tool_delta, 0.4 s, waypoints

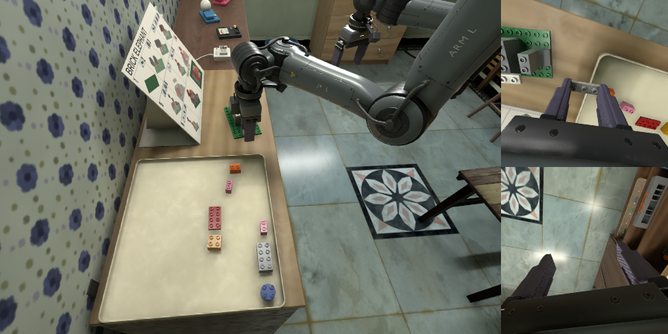R 355 482 854, 0 100 0, -89 0 -45, 94. L 5 512 529, 0 100 0, 19 0 -98, 40. Base. Camera 609, 2 79 61, 100 -3 0

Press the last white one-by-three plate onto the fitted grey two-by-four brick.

R500500500 L527398494500501500461 B500500500
